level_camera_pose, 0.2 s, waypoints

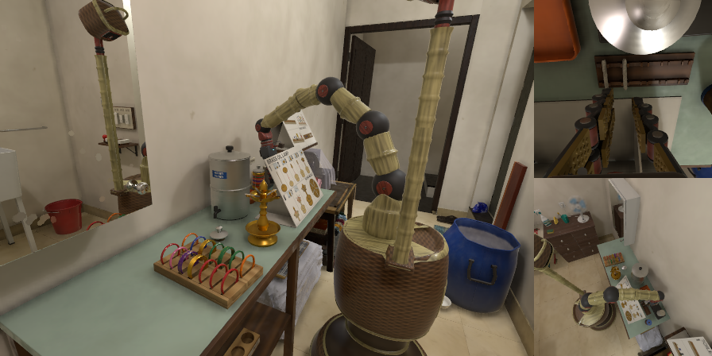R 51 410 1360, 24 96 -12, 44 1 90, 22. Base. Camera 501, 1 29 96, 100 -2 0
R513603590524596488544501590022 B500500500

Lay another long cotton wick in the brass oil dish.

R513609591524596488543500590022
